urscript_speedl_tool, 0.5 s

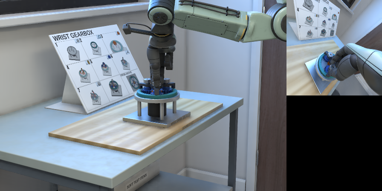R 37 307 1436, 0 100 2, 8 -2 100, 16, tips 19 38 148, 30 73 150, 8 73 149, -13 51 67. Camera 451, 0 24 97, 100 2 0

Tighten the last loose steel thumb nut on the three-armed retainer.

speedl(in_tool([0.001, 0.000, 0.000, -0.01, 0.00, 0.27]), a=5)
rq_move(252)
set_thumb([0.000, 0.000, 0.000])
set_index([0.000, 0.000, 0.000])
set_middle([0.001, 0.003, 0.001])
set_ring([0.000, 0.000, 0.000])
